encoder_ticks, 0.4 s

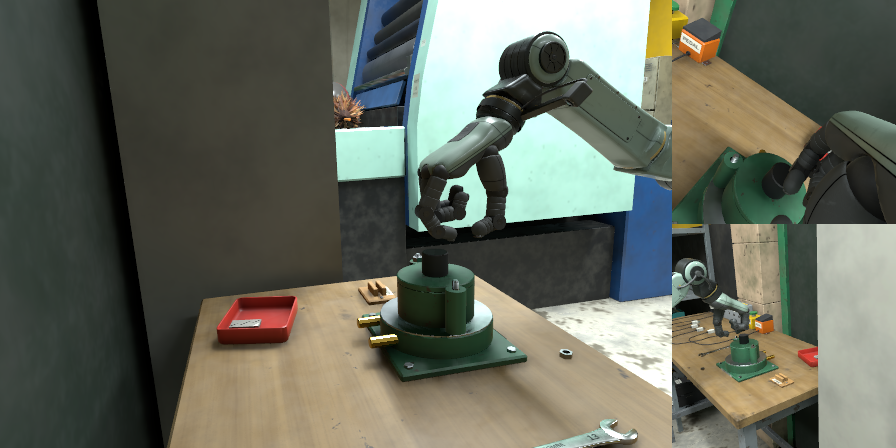R joints -5 15 108 4 -86 3, 647 86 953, 0 9 -100, 100 7 1, 11, tips 21 34 129, 23 77 131, 8 52 87, -13 48 78. Torso joints 693. Camera 896 643 1110, -14 -97 -21, -99 15 -5
1995,2218,3279,2094,1073,2086,11,21,34,129,23,77,131,8,52,87,-13,48,78,693

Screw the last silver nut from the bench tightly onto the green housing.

1993,2200,3233,2359,1013,1683,11,21,34,129,23,78,131,8,52,90,-13,48,79,693
